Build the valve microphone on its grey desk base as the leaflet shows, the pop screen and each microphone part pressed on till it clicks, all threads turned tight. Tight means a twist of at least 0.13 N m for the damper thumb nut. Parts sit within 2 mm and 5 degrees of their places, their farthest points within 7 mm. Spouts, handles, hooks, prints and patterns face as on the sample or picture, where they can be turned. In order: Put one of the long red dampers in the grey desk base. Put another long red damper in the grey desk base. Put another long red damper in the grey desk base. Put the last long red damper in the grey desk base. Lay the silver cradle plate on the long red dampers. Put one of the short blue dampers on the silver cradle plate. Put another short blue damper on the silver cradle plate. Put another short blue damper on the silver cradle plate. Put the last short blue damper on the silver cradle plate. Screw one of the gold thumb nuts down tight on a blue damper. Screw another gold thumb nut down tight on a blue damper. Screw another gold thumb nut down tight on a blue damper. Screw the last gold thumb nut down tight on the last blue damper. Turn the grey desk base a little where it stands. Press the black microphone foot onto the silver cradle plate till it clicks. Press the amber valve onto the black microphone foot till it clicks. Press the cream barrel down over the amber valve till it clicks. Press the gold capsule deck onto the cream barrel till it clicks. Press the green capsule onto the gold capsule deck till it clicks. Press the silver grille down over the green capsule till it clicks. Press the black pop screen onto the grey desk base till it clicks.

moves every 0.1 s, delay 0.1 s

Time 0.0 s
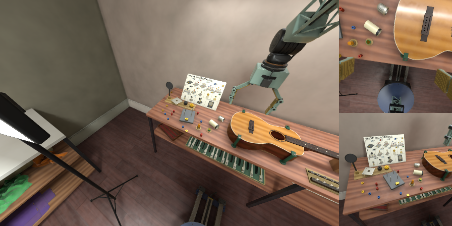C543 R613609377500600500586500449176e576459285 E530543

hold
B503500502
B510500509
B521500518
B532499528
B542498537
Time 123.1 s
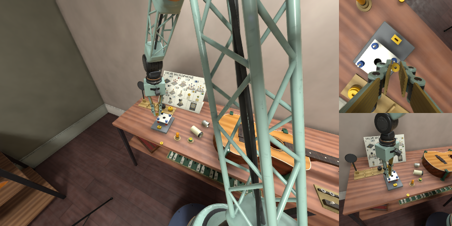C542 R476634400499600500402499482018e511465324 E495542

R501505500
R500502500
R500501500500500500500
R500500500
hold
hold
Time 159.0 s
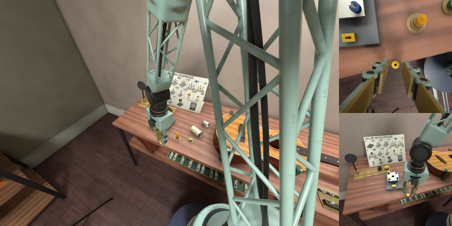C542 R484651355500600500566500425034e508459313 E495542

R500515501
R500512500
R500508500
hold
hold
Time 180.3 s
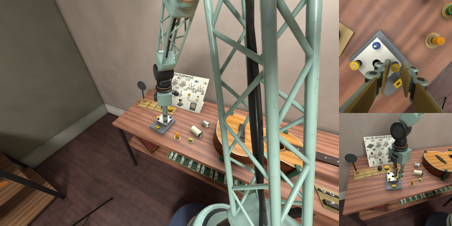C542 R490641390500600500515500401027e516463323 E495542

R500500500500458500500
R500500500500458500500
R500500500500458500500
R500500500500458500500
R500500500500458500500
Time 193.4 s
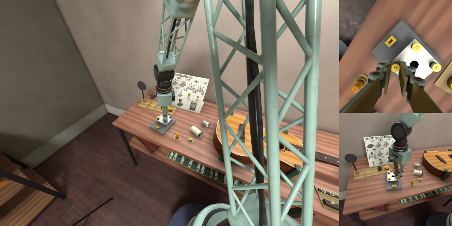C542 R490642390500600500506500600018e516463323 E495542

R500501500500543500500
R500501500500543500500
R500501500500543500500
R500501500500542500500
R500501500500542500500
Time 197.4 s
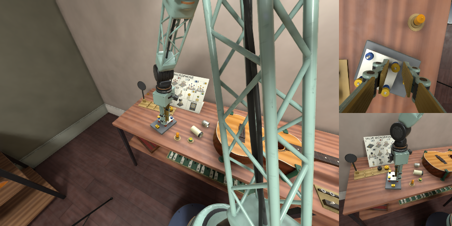C542 R490640390500600499451500413034e517462321 E495542

R504472524500486500500
R507480539499477500500
R509491551499471500500
R509499557500467500500
R507501557501465500500
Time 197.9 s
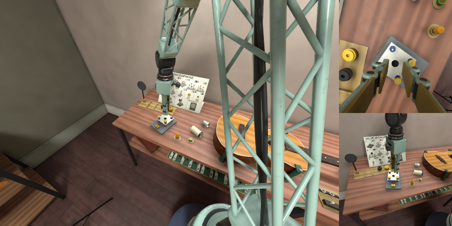C542 R493629404500600499479499402034e520463325 E495542

R501502556502464500500
R496502555502464500500
R489501553502463500500
R484501551502463500500
R478502549502463500500
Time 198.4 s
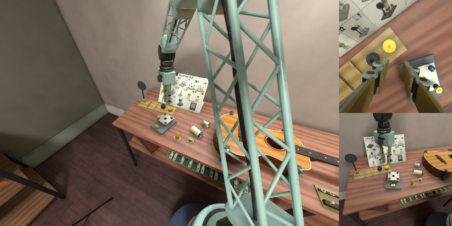C542 R493629432500600498542498409034e519475343 E495542

R475502547502463500500
R471502546502463501500
R469501545503464501500
R467502544503464501500
R466502543502463501500
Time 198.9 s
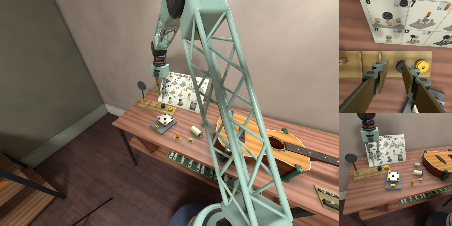C542 R480629456501600498589499455034e511491358 E495542

R466502544502463501500
R466502544502463501500
R466502543502463501500
R466503542502464501500
R469504538502468501500
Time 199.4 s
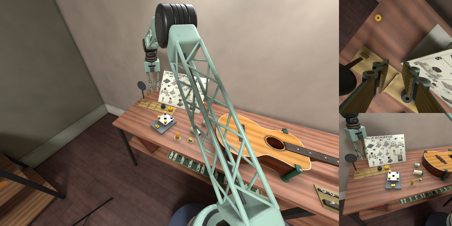C542 R463629479501600498598499520034e501513373 E495542

R473504534502472502500
R477507530502475501500
R481512525502480501500
R484516520501484501500
R487518518501486501500
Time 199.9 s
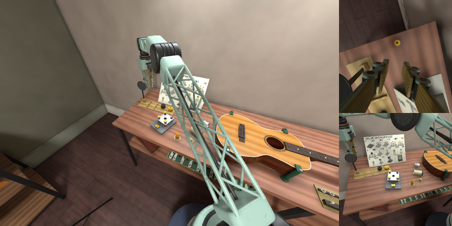C542 R450631495501600499577500564034e492542386 E495542

R488523516501487501500
R490534512501490500500
R493540509500493500500
R495534505
R498522503
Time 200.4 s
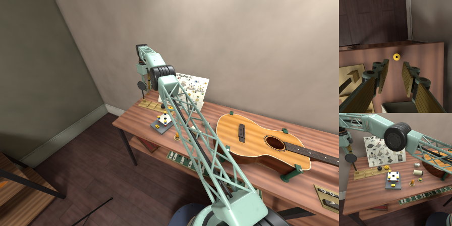C542 R445645502501600500563500578034e488569393 E495542

R499508500
hold
hold
R500500501
hold
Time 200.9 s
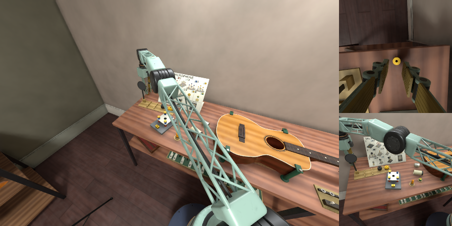C542 R445650502500600500562500578034e488570393 E495542

R500501501
R500505501
R500511501
R500515501
R500515501
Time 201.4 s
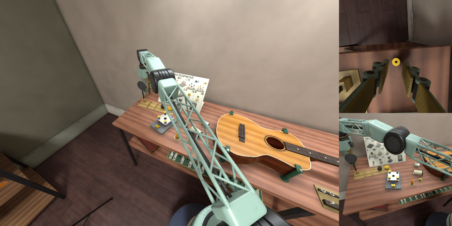C542 R445653503500600500562500578034e488571393 E495542

R500509500
hold
R500499500
hold
R500500500501500500466
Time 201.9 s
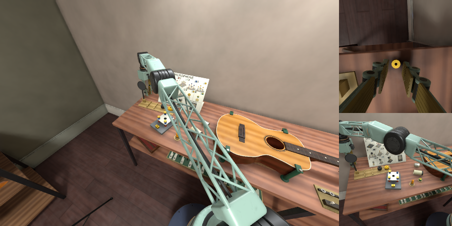C542 R445657503500600500562500578034e488571393 E495542

hold
R500499500
hold
hold
hold
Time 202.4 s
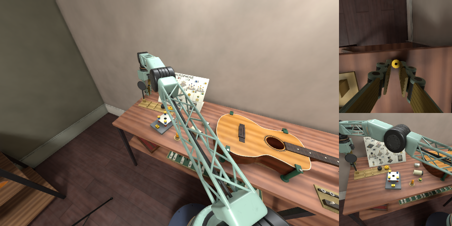C542 R445656503500600501562499578019e488568393 E495542

hold
hold
R500492500
R501484499499499500500
R504481494499495500500
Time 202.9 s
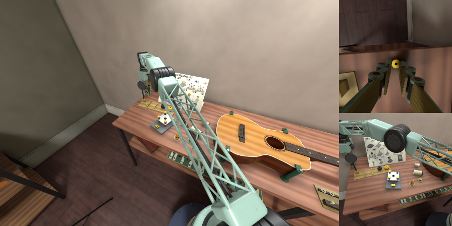C542 R445656503500600501562499578018e488568392 E495542

R509488488500491500500
R511490484500489500500
R512490484500489500500
R513491482500487500500
R518490475500482500500
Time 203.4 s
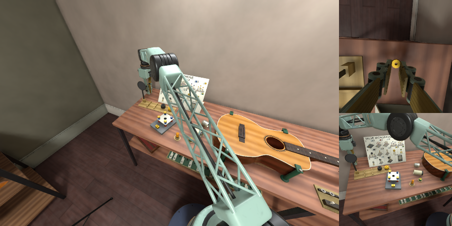C542 R449649497500600500550500587018e491548388 E495542

R523490469500478500500
R527490463499474500500
R531490458499471500500
R533490455498469499500
R533489455498468499500
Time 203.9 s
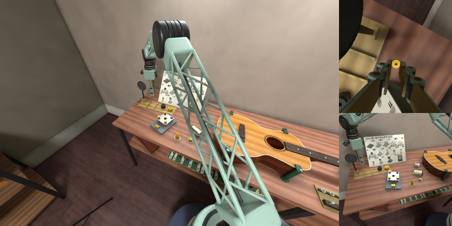C542 R462644478499600502504498600018e502511372 E495542

R532490455497468498500
R532490455497468498500
R532491455498468498500
R532491455498468499500
R530490454497468499500
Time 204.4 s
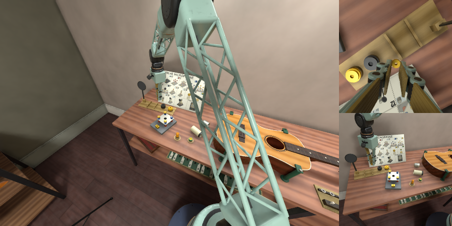C542 R477640457499600502453497588018e509493359 E495542

R528490454497468498500
R527491452497468498500
R526491451498468498500
R524491451498468499500
R521490450498468499500
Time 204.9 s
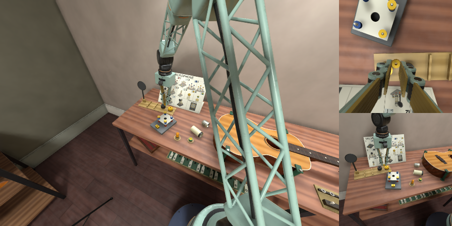C542 R492635432499600502412498547018e518475342 E495542

R518493450497469499500
R516497451497471498500
R512504462497477498500
R507509478498486499500
R503511491497493499500
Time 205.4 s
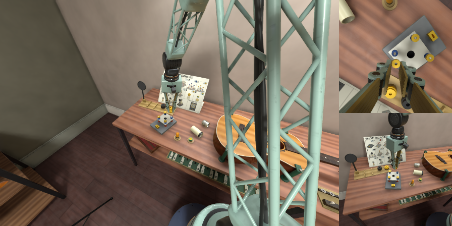C542 R501632407499600502400499496018e524463327 E495542

R501508498
R500504500499500500500
hold
hold
R499501501
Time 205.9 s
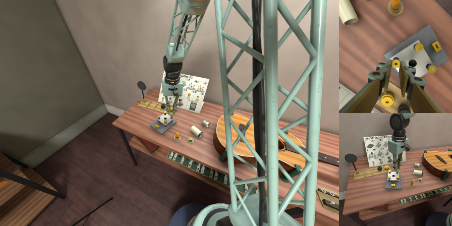C542 R502636404500600500400500490018e523464328 E495542

R499503501
R499505501
R499507500
R500508500
R500508500
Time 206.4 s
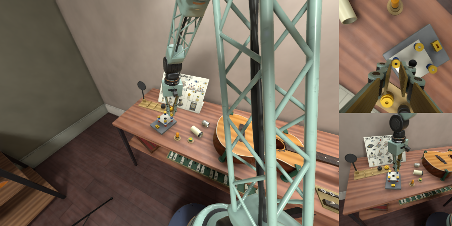C542 R501638404500600500400500490018e523465329 E495542

R500506500
hold
hold
R501503500500517500500
R502503500500534500500
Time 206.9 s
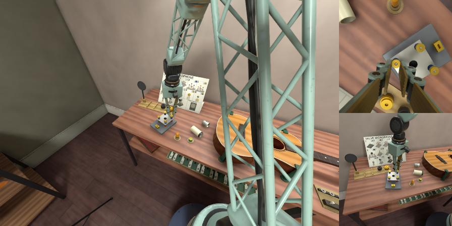C542 R501640405500600500400500492018e523466331 E495542

R503503499500543500500
R503503499500543499500
R503503499500543500500
R502503498500543500500
R502503498500543500500
